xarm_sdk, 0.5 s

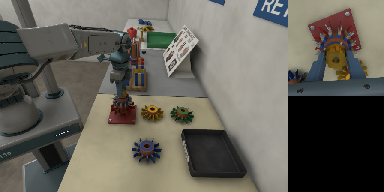R 198 410 143, 1 0 -100, -66 75 0, 36. Base. Camera 717 172 551, -66 45 -60, 54 84 4
arm.set_servo_cartesian([197.5, 409.7, 143.0, -179.8, 0.3, -138.5])
arm.set_gripper_position(282)
base.move(0.0, 0.0, 0.0)

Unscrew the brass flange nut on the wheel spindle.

arm.set_servo_cartesian([197.0, 409.2, 142.8, -179.9, 0.0, -127.2])
arm.set_gripper_position(206)
